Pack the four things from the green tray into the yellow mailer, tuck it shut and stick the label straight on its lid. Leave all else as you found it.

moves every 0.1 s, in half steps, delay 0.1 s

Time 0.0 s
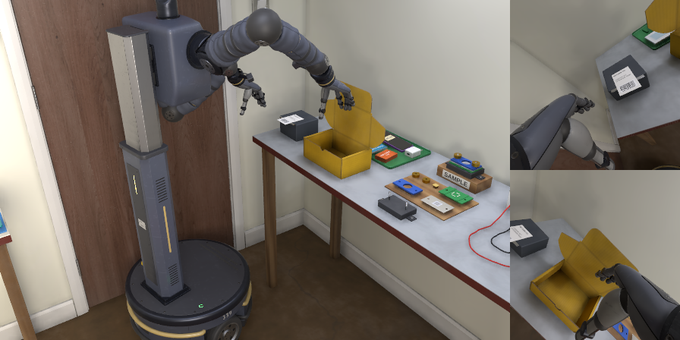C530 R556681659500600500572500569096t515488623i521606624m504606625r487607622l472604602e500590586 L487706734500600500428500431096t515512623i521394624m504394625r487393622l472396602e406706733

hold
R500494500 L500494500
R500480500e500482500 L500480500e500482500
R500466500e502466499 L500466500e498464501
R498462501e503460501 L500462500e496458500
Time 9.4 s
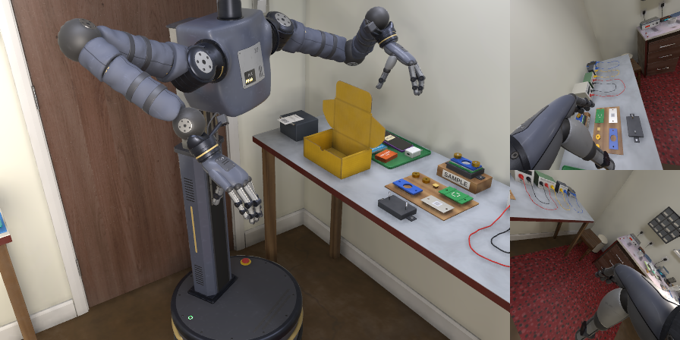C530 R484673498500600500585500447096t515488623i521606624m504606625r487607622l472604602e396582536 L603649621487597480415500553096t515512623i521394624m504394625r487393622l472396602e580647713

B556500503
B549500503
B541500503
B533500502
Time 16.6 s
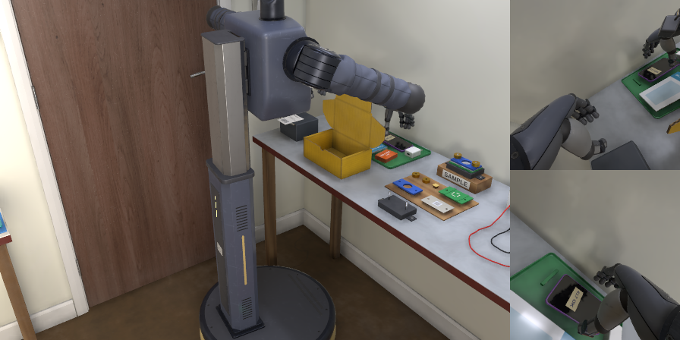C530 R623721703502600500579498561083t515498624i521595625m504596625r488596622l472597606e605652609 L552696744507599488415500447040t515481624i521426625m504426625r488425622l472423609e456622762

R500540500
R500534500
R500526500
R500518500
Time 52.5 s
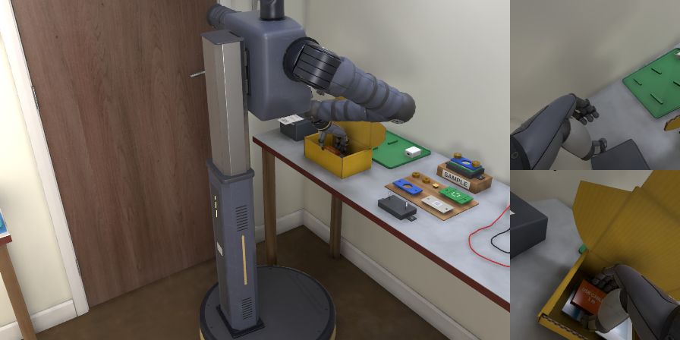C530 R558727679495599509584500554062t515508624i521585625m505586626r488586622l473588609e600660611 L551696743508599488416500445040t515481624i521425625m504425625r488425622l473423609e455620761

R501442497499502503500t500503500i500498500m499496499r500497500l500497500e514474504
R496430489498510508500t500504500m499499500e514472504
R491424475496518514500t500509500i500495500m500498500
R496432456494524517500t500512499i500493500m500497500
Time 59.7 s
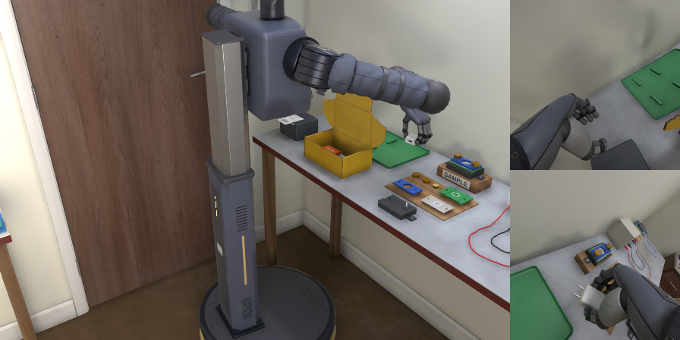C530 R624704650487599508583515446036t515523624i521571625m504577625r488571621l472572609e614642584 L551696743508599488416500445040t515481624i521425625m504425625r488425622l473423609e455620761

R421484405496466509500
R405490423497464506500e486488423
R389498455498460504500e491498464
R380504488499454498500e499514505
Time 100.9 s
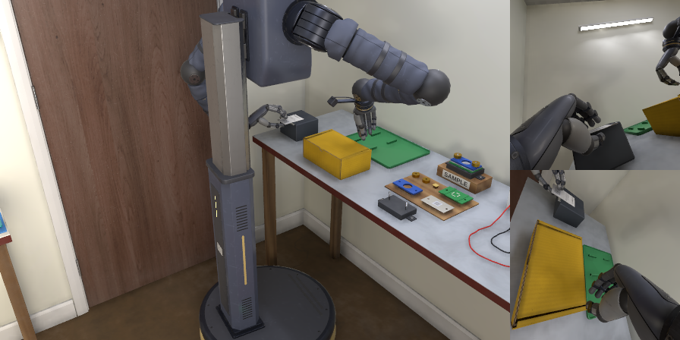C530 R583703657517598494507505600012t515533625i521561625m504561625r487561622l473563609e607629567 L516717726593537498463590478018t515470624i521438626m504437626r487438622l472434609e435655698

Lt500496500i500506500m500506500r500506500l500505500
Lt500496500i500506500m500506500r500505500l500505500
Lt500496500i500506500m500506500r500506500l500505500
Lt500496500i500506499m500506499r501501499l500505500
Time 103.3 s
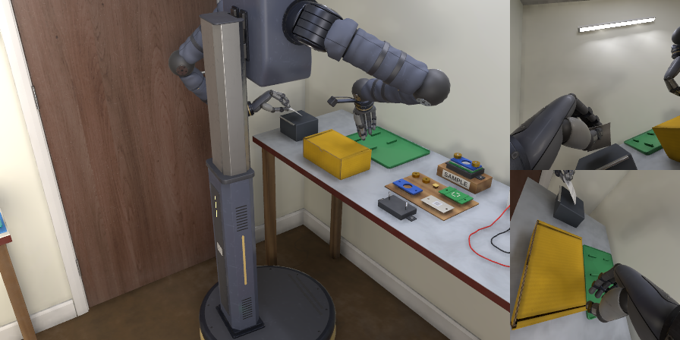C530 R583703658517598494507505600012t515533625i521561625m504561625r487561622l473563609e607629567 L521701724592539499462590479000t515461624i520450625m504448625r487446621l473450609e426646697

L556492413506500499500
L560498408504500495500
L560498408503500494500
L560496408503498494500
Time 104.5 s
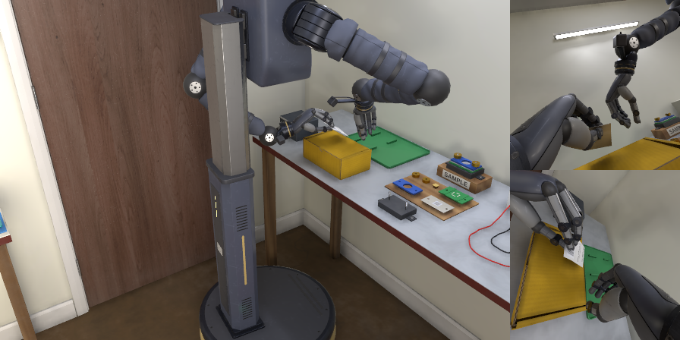C530 R583704658517598494507505600012t515533625i521561625m504561625r487561622l473563609e607629567 L557700670593536500465591479000t515461624i521450625m504448625r487446621l473450609e440659676

Lt501494498
hold
L499500503
hold
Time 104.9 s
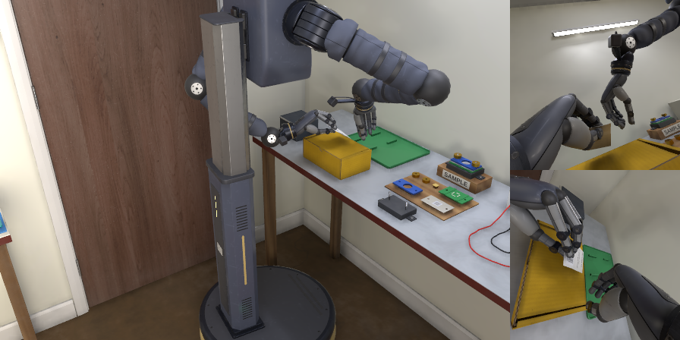C530 R583703658517598494507505600012t515533625i521561625m504561625r487561622l473563609e607629567 L558700668593537499464590478000t515461624i521451625m504448625r487446621l473450609e442660674

hold
R491500512 L502506499490496494500
R482500524 L500514500481492490500
R478500531 L500518500481494490500
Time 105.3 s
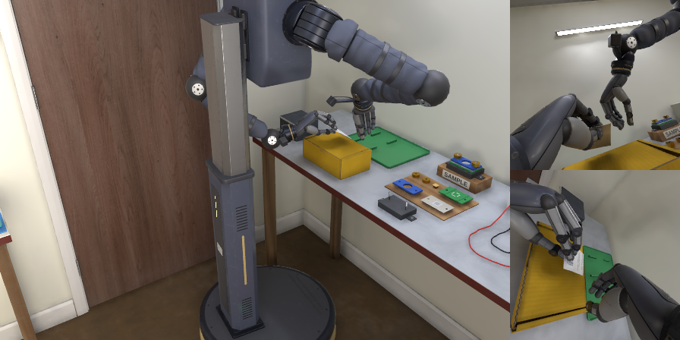C530 R582703659517598494507505600012t515533625i521561625m504561625r487561622l473563609e607629568 L559701667594534499467590472000t515461624i521451625m504448625r487446621l473450609e443661674

R480502530e500510537 L497518499486496492500
R479502528 L496518498
R479502528 L494518494
R476508523 L492516493500500500500
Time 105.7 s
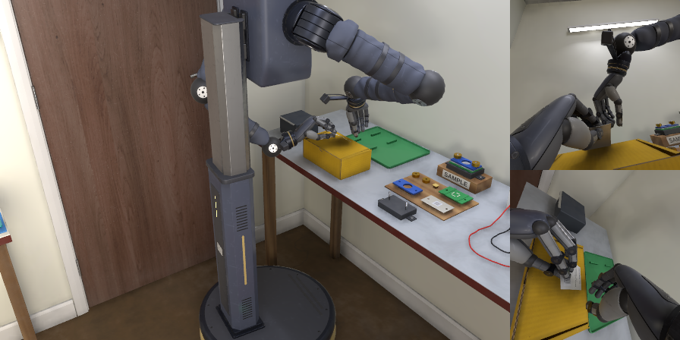C530 R577704666517598494507505600012t515533625i521561625m504561625r487561622l473563609e606632576 L558705667595530499472589464000t515461624i521451625m504448625r487446621l473450609e447663672

R474516519 L490516494
R473520518 L493512495
R475520517 L495508496
R484520509 L496504498
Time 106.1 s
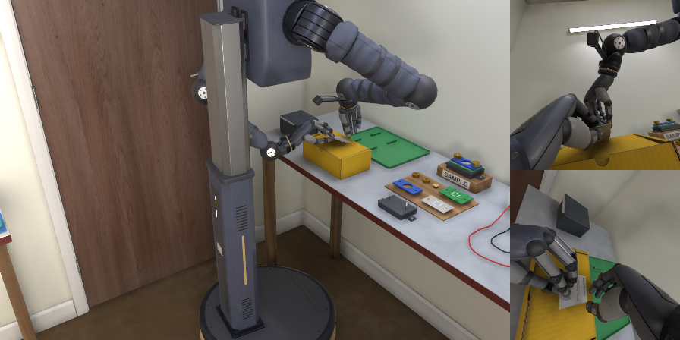C530 R572707670517598494507505600012t515533625i521561625m504561625r487561622l473563609e604637582 L556708666596530499472589464000t515461624i521451625m504448625r487446621l473450609e448663671

R494522501
R499522498
R497520499
R497522499e496504505
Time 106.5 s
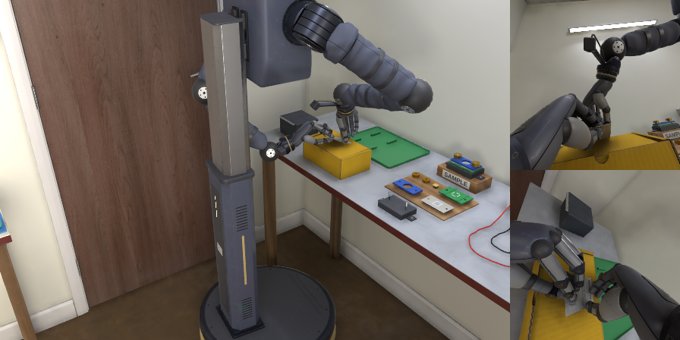C530 R570712671517598494507505600012t515533625i521561625m504561625r487561622l473563609e602640583 L556708666595530499472589464000t515461624i521451625m504448625r487446621l473450609e448663671

R499520498e498504504
R500518496i500503501
Ri500505502
Ri501506502 Lm500501500
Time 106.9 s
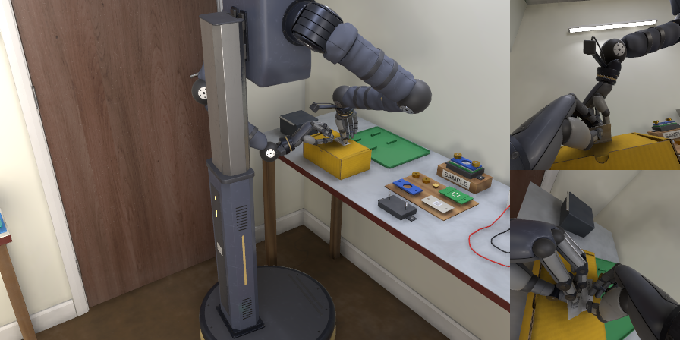C530 R570713671517598496506503600010t515533625i520556624m504561625r487561622l473563609e601641583 L556708666596530499472589464000t515462624i521451625m504448625r487446621l473450609e448664671

Ri501507503
Ri501508503 Lt501495499i500505498
Ri501509503 Lt500498499i500502499m500500499
Ri501510503 Lt500501500i500499500m500499500r500499500l500499500
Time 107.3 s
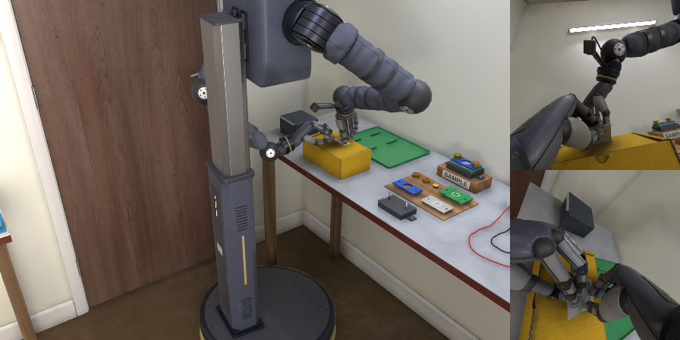C530 R570713671517598496506503600010t515533625i520557624m504561625r487561622l473563609e601641583 L556708666596530499472589464000t515462624i521451625m504448626r487446621l473450609e448664671

Ri502511503 Lt500502500i500498500m500498500r500497500l500497500
Lt500503500i500496500m500496500r500496500l500496500
Ri502512503 Lt500505500i500495500m500495500r500495500l500495500
Ri502512503 Lt500507500i500491500m500493500l500491500
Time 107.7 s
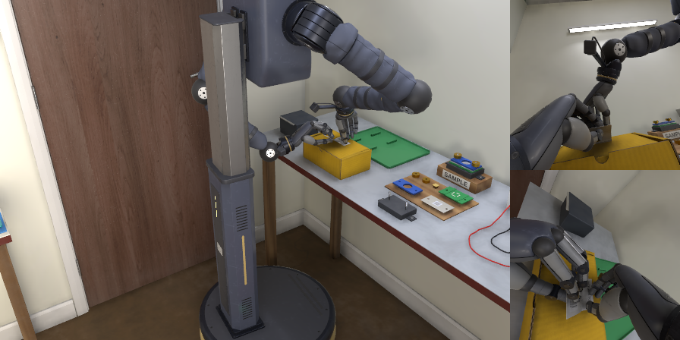C530 R570713671517598496506503600011t515533625i521557624m504561625r487561622l473563609e601641583 L556708666596530499472589464002t515464624i521448625m504445625r487443621l473447609e448663671

Ri501513504 Lt500507500i500492500r500497501l499492500
Ri501513504 Lt501506500l499494500
Ri501514504 Lt501504501l499497500
Ri502515503
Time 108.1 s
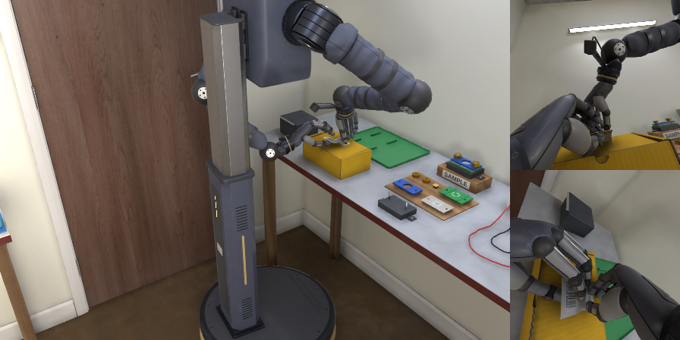C530 R570713671517598496506503600011t515533625i521558625m504561625r487561622l473563609e601641583 L556708666596530499472589464017t514471624i521440625m504439625r487439622l473438609e448663671

L499500498l500499500
Ri502516503 L494498497t502500500
Ri502516504 L492496493
R500518496i502517504 L490496494t503498500
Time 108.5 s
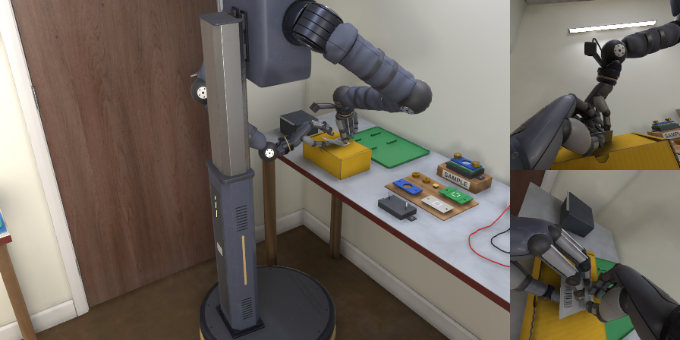C530 R570713671517598496506503600011t515533625i521558624m504561625r487561622l473563609e601641583 L555708665595530499472589464020t513474625i521439625m504439625r487439622l472437609e447663671

L486494492t504497500
Ri502518504 L485494490t505495500
Ri502519504 Lt506494499
Lt507493499
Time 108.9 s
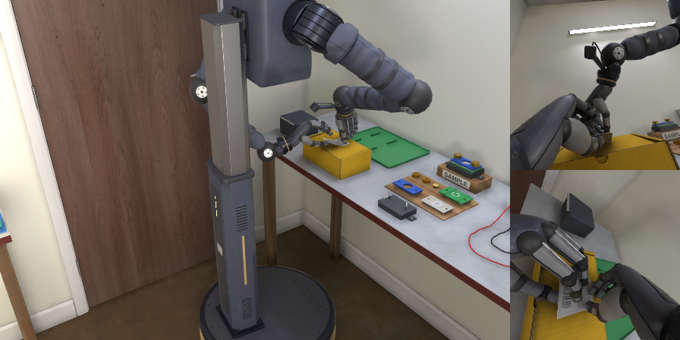C530 R570713671517598496506503600011t515533625i521558624m504561625r487561622l473563609e601641583 L553708664596530499472589464020t512474625i521439625m504439625r487439622l473437609e446662671

Ri501520504 Lt502496499
Ri501520504 Lt498497500
hold
hold
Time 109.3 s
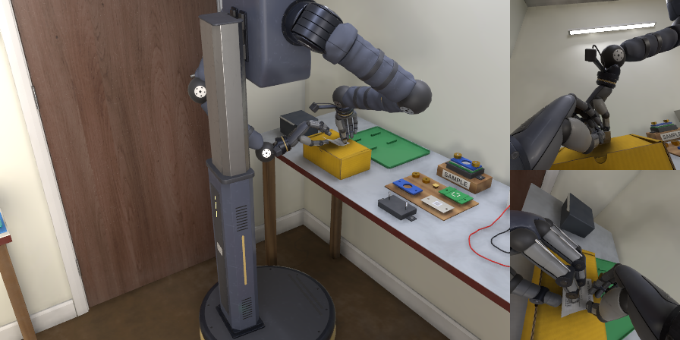C530 R569713671517598496506503600012t515533625i521559625m504561625r487561622l473563609e601641583 L552707663596530499472589464014t516468624i521439625m504439625r487439622l473437609e445662670

Ri502520503 L503502505
Ri502521503 L504502507
hold
Ri502521503
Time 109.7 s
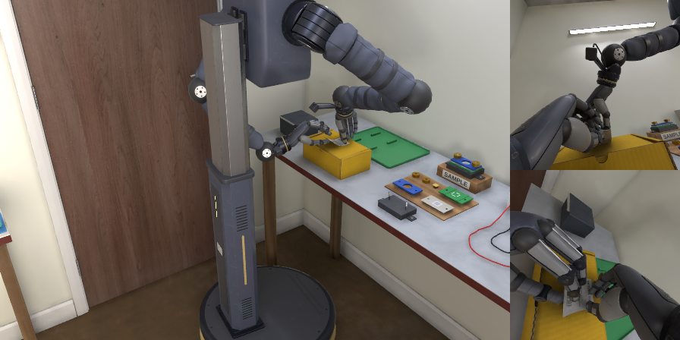C530 R569713671517598496506503600012t515533625i521559625m504561625r487561622l473563609e601641583 L553707664596530499472589464013t515467624i521439625m504439625r487439622l473437609e446662671

hold
hold
Ri502522503 L495500499
L484500493
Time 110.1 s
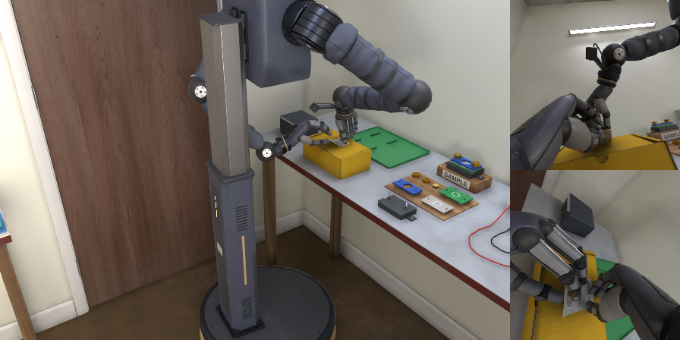C530 R569713671517598496506503600012t515533625i521560625m504561625r487561622l473563609e601641583 L553707664596530499472589464013t515467624i521439625m504439625r487439622l473437609e446662671

L478498490
Ri502522504 L473496493t500505500i500496500m500496500r500495500l500496500
Rt500499500 L456482523500500496500t500513500i500487500m500487500r500487500l500487500
R504518500 L438468556499498494500t500513500m500487500r500487500e448472555
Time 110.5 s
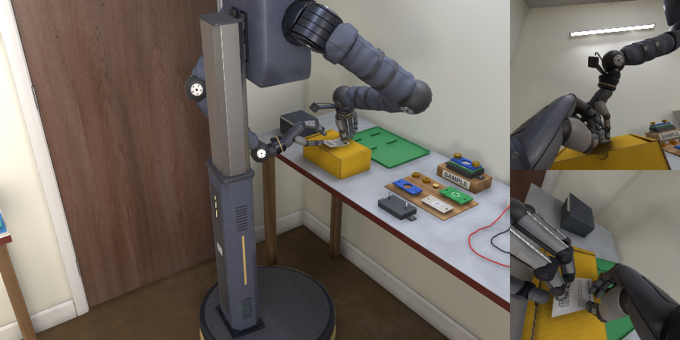C530 R569713671517598496506503600012t515533625i521560625m504561625r487561622l473563609e601641583 L547706662596529499472589464017t515469624i521437625m504437625r487436622l473434609e443660670

R503508501i502522503 L430462572l500491500e439462567
R500498500 L431462574i500497500
R482494489 L437464571
R466498476i501508500 L444466559501500502500
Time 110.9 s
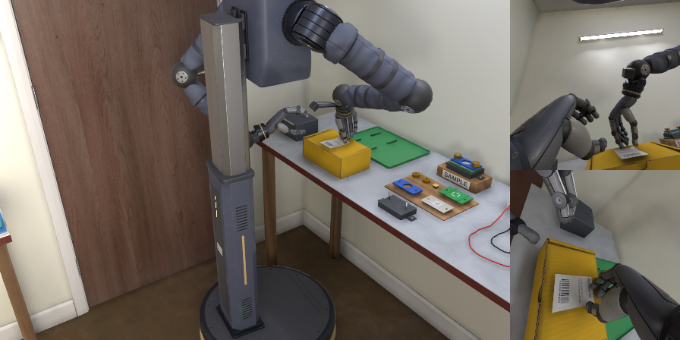C530 R569712670517598495506504600021t515532625i522577628m504561625r487561622l473563609e602640583 L531698677596527499474589464039t515480624i521426625m504426625r487425622l473423610e430652682

R467504478i500498500 L454470545
R480512486i499483498 L464478534499500503500
R492520493i498481498 L481490520499500503500
R497526495i499479497
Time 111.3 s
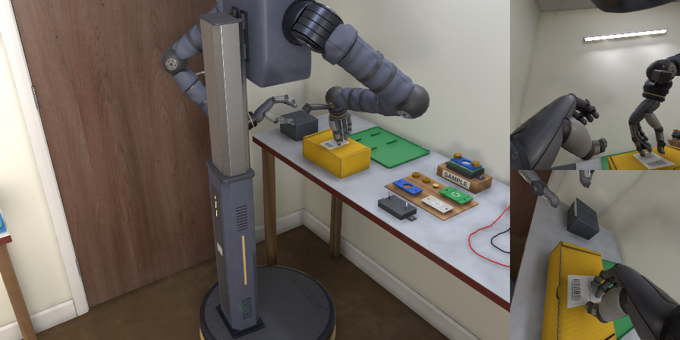C530 R563712667517598495507503600021t515532625i522576628m504561625r487561622l473563609e599643581 L522692686596530499472589464040t515481624i521426625m504425625r487425622l473423610e421642690

R501526493i499481496 L503500501
Ri500482495
R503524485i500483495
Ri501485495
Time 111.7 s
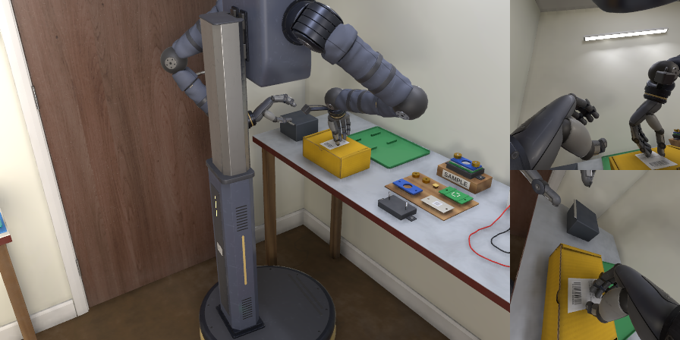C530 R563713668517598497506502600013t515532625i520560625m504561625r487561622l473563609e598644581 L522692687596530499472589464040t515481624i521426625m504425625r487425622l473423610e421641690

hold
Ri500502501
Ri500509503
Rt501496501i500509503
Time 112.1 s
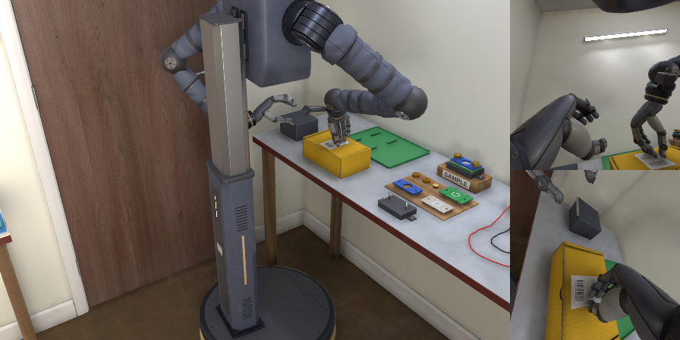C530 R562714667517598495506504600006t514536624i521552622m504560625r487561622l473563609e598644581 L522692687596529499472589464040t515481624i521426625m504425625r487425622l473423610e421641690

Rt501495501i500509503m500501501 L502502499
Ri500510504 L501502497
Rt502494502i500512504
Ri501513504 L500500500
Rt501498500i501515504
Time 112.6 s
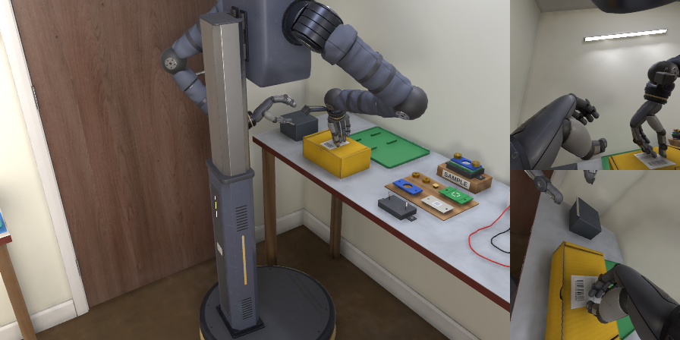C530 R562714667517598495506504600010t515532624i520553623m504561625r487561622l473563609e598644581 L522692686596529499472589464040t515481624i521426625m504425625r487425622l473423610e421641690

Ri501516505
R505508497t500498500i501517505
R505496497497498499500t500500501i501519505
R501492506t499502500i501519504e507490512
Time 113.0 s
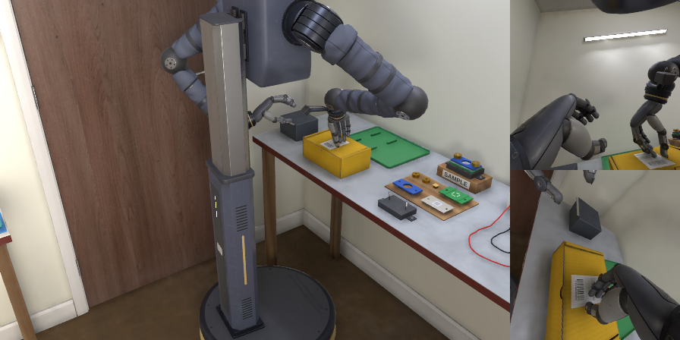C530 R562714666517598495506504600013t516531624i521555624m504561626r487561622l473563609e598644581 L522692686596529499472589464040t515481624i521426625m504425625r487425622l473423610e421641690

R489498520i501514502e500500528
R485508522i500506501
R488520511i500502501
R496526500i501502501
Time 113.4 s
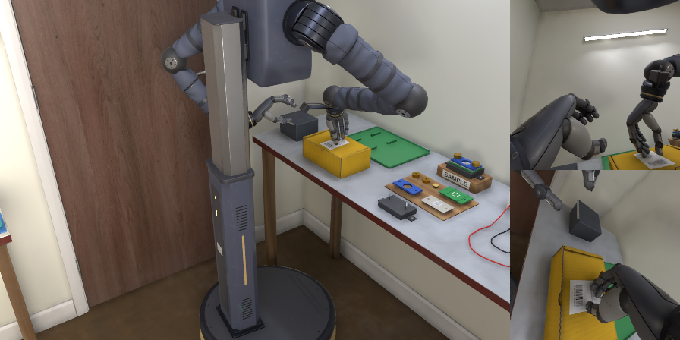C530 R561712669517598494505505600017t515532625i521568627m504561626r487561622l473563609e599644585 L522692686596530499472589464040t515481624i521426625m504425625r487425622l473423610e421641690

Ri502504501
Ri502504501
hold
Ri502504501
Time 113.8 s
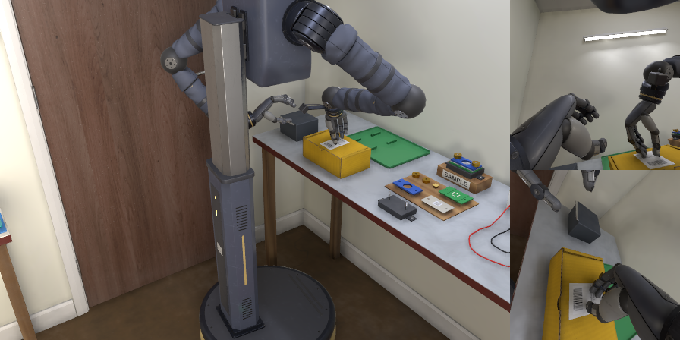C530 R561713670518598497505503600015t515533624i520564626m504561626r487561622l473563609e598645585 L522692686596530499472589464040t515481624i521426625m504425625r487425622l473423610e421641690

Ri502504501
Ri503503501
R498514492
R498502492i503502501
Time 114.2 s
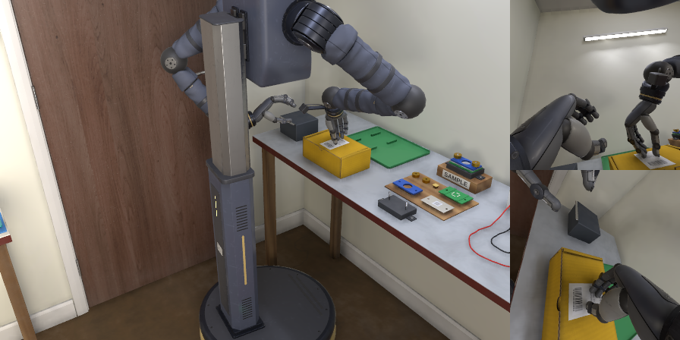C530 R561713670518598497506503600015t515533624i521563626m504561626r487561622l473563609e598645585 L522692686596530499472589464040t515481624i521426625m504425625r487425622l473423610e421641690

R486494487i502501500
R469490478
R464496477i499497499
R474508483i498497499
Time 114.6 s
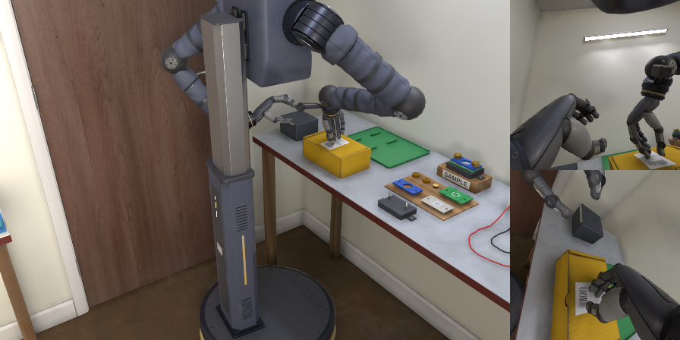C530 R556712667517598494505505600015t515533624i523565626m504561626r487561622l473563609e597645584 L522692686596530499472589464040t515481624i521426625m504425625r487425622l473423610e421641690

R488518491i498497499
R499520498e497502502
R500518500
hold
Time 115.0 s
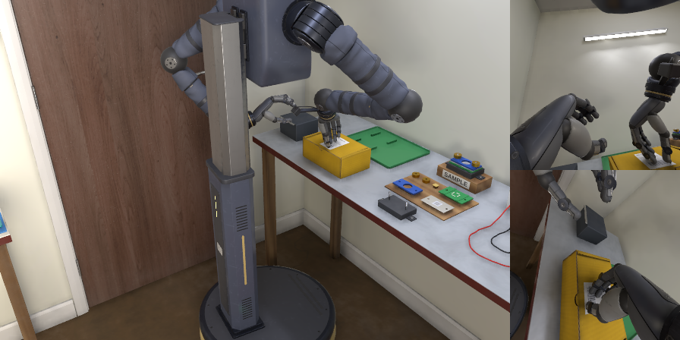C530 R554714666517598495505504600013t515533624i521559624m504561626r487561622l473563609e596647583 L522692686596530499472589464040t515481624i521426625m504425625r487425622l473423610e421641690

hold
Ri501504502
hold
Ri501505503
hold
R507506489498500501500t500492500i501516503m500508500r500509500l500508500
R518488478499500503500t500487500i501523502m500513500r500513500l500510500
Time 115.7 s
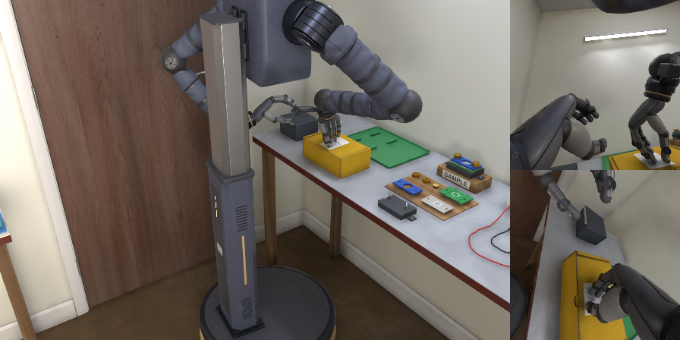C530 R554714666517598496505504600012t515533624i521558625m504561626r487561622l473563609e596647583 L522692686596530499472589464040t515481624i521426625m504425625r487425622l473423610e421641690

R536470466499502503500i501524500r500512500l500510500
R552458454i500511499l500507500
R562456444i499498499e535440432
R565454440499500498500i499493500e531432429
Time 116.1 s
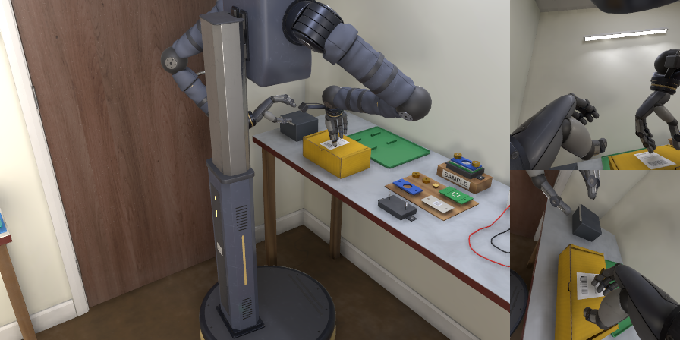C530 R561708659516599495506504600042t515521624i522582626m504574626r487574622l473574610e600641574 L522692686596530499472589464040t515481624i521426625m504425625r487425622l473423610e421641690

R564454443498500497500e522432430
R558458448e514436432
R549466456
R540474466497498499500
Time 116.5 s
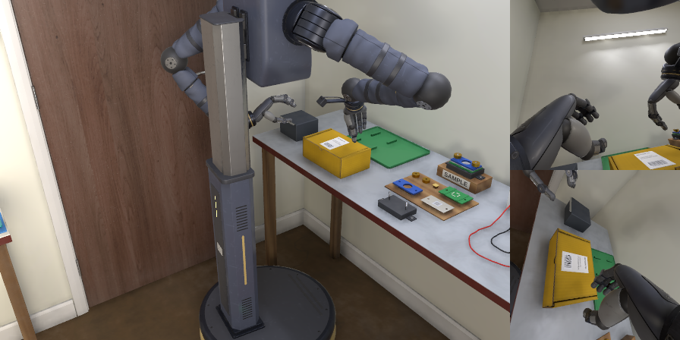C530 R574698647517598495506504600040t515520624i521575626m504574626r487575622l473576610e605627558 L522692686596530499472589464040t515481624i521426625m504425625r487425622l473423610e421641690

R527482478
R511492491
hold
R500500500
